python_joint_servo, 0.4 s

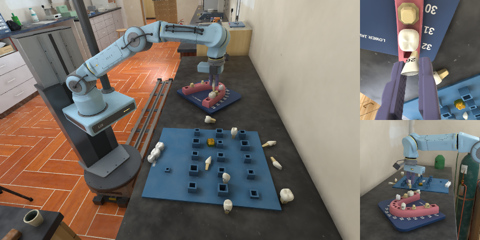R joints -30 56 -14 40 -16 99 69, 678 307 123, 2 5 -100, 98 19 3, 15. Torso joints 451. Camera 1017 -368 491, -51 61 -61, 79 61 -6
arm.servo_j([-0.532, 0.971, -0.252, 0.706, -0.287, 1.732, 1.211])
arm.gripper.move(0.015)
torso.move(0.451)

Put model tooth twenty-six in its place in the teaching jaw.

arm.servo_j([-0.644, 1.023, -0.370, 0.606, -0.167, 1.726, 1.877])
arm.gripper.move(0.000)
